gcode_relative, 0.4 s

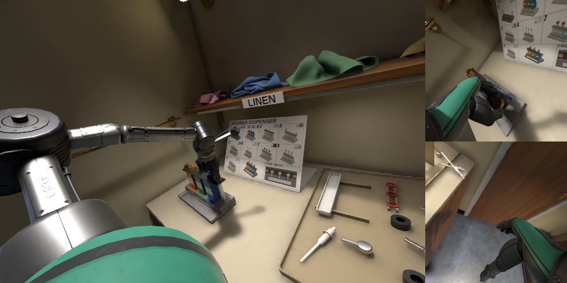R 447 -217 94, 0 0 -100, 100 1 0, 96, tips 15 -12 123, 21 106 124, 4 106 125, -13 107 122, -28 104 102. L 335 609 146, 0 -1 -100, -17 -98 1, 18, tips 15 -31 124, 23 -65 125, 6 -62 125, -10 -43 56, -22 -42 51. Base. Head 67 9. Camera 175 86 440, 32 91 -27, 88 -39 -27

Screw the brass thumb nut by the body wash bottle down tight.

T2 G91 G1 X0.8 Y-0.4 Z1.6 A0.3 B-0.1 C-40.5 S2.8
T2 M100 (thumb) 0.2 2.6 1.0
T2 M100 (index) 0.9 -1.1 0.2
